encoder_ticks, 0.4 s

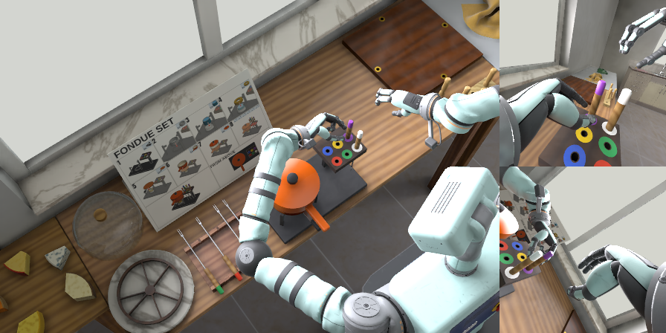R joints 148 88 -107 138 -133 63 -127, 468 -148 320, 45 2 -89, 82 39 42, 38, tips 12 14 104, 18 64 105, 3 65 106. L joints 78 39 -47 84 138 -61 32, 518 -55 216, -58 -64 -50, -69 71 -10, 10, tips 13 -24 105, 13 -55 105, 6 -38 61. Torso joints 185. Base. Camera 8 530 1558, 38 -22 -90, -57 -82 -5
3734,3049,831,3623,534,2768,603,38,12,14,104,18,64,105,3,65,106,2936,2494,1518,3000,3621,1349,2414,10,13,-24,105,13,-55,105,6,-38,61,185,0,0,2048

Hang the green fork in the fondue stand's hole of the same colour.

3734,3049,831,3624,534,2769,603,38,12,14,104,18,65,105,3,64,106,2927,2599,1581,3008,3698,1206,2354,10,13,-23,105,13,-55,105,6,-37,62,185,0,0,2048
